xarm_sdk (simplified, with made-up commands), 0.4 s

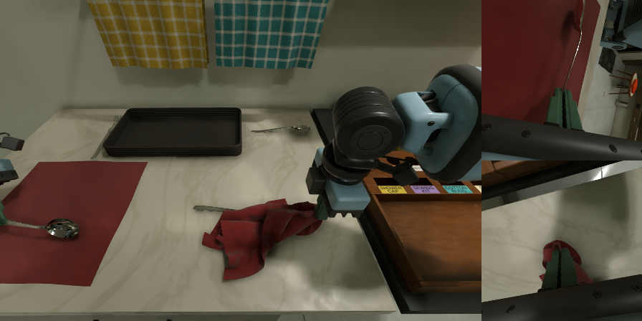R 444 -159 847, -1 -2 -100, -100 1 1, 2. L 428 482 836, -60 -36 -72, -77 -1 64, 2. Base. Head 0 45. Camera 227 0 1206, 71 0 -71, 0 -100 0
right.set_servo_cartesian([443.8, -159.3, 847.3, 179.6, -1.2, -90.4])
right.set_gripper_position(15)
left.set_servo_cartesian([428.2, 481.6, 835.7, 138.0, -15.8, -75.9])
left.set_gripper_position(18)
base.move(0.0, 0.0, 0.0)
head.move(0.1, 44.9)

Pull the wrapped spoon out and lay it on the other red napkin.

right.set_servo_cartesian([443.7, -159.4, 847.3, 179.6, -1.2, -90.4])
right.set_gripper_position(13)
left.set_servo_cartesian([428.1, 481.6, 828.4, 138.0, -15.8, -75.8])
left.set_gripper_position(0)
base.move(-0.2, 0.0, 0.0)
